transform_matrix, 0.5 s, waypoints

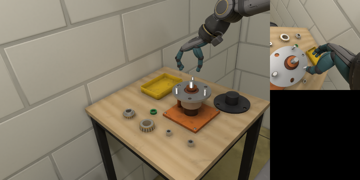R 480 8 166, 1 0 -100, 95 30 0, 44, tips 12 11 104, 21 67 105, 5 68 105. Base. Camera 67 561 504, 69 -52 -51, -65 -75 -12
matrix: -0.299 0.954 0.005 0.480 0.954 0.299 -0.003 0.008 -0.004 0.004 -1.000 0.166; gripper: 0.044; thumb: 0.012 0.011 0.104; index: 0.021 0.067 0.105; middle: 0.005 0.068 0.105
base: 0.000 0.000 0.000

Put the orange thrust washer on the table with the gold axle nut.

matrix: -0.209 0.978 0.001 0.448 0.978 0.209 0.000 0.040 0.000 0.001 -1.000 0.163; gripper: 0.045; thumb: 0.013 0.011 0.104; index: 0.020 0.068 0.105; middle: 0.005 0.069 0.105
